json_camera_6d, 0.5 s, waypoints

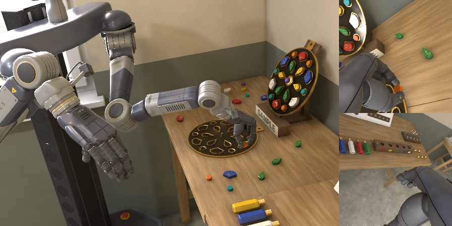R -133 107 773, 12 87 47, 84 16 -51, 96, tips 15 -12 123, 21 106 124, 4 106 125, -13 107 122, -28 104 102. L 254 99 1235, 12 88 46, -90 29 -32, 3, tips 15 -35 124, 15 -62 125, 7 -44 64, -10 -41 57, -22 -41 52. Base. Camera 752, -12 -88 -47
{"right": {"position": [-0.133, 0.107, 0.773], "rotation": [0.522, -0.459, 0.719, 0.845, 0.159, -0.511], "gripper": 0.096, "thumb": [0.015, -0.012, 0.123], "index": [0.021, 0.106, 0.124], "middle": [0.004, 0.106, 0.125], "ring": [-0.013, 0.107, 0.122], "little": [-0.028, 0.104, 0.102]}, "left": {"position": [0.254, 0.099, 1.235], "rotation": [0.417, 0.379, -0.826, -0.901, 0.290, -0.322], "gripper": 0.003, "thumb": [0.015, -0.035, 0.124], "index": [0.015, -0.062, 0.125], "middle": [0.007, -0.044, 0.064], "ring": [-0.010, -0.041, 0.057], "little": [-0.022, -0.041, 0.052]}, "base": [0.000, 0.000, 0.000]}

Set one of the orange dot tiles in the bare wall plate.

{"right": {"position": [-0.133, 0.107, 0.774], "rotation": [0.522, -0.458, 0.720, 0.845, 0.158, -0.512], "gripper": 0.096, "thumb": [0.015, -0.012, 0.123], "index": [0.021, 0.106, 0.124], "middle": [0.004, 0.106, 0.125], "ring": [-0.013, 0.107, 0.122], "little": [-0.028, 0.104, 0.102]}, "left": {"position": [0.289, 0.062, 1.322], "rotation": [0.553, 0.332, -0.764, -0.825, 0.348, -0.446], "gripper": 0.000, "thumb": [0.017, -0.052, 0.119], "index": [0.019, -0.046, 0.120], "middle": [0.007, -0.045, 0.062], "ring": [-0.010, -0.044, 0.055], "little": [-0.021, -0.041, 0.051]}, "base": [0.000, 0.000, -0.001]}
